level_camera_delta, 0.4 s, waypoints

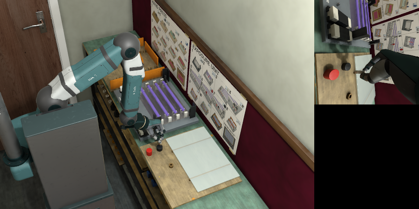R 20 1305 1162, 41 86 -29, 57 0 82, 0, tips 15 36 124, 16 56 125, 7 44 65. Base. Camera 2225, 0 68 73, 100 0 0

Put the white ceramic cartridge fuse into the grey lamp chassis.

R452495588501473500500t501505498i501495498m500500500 B500500500
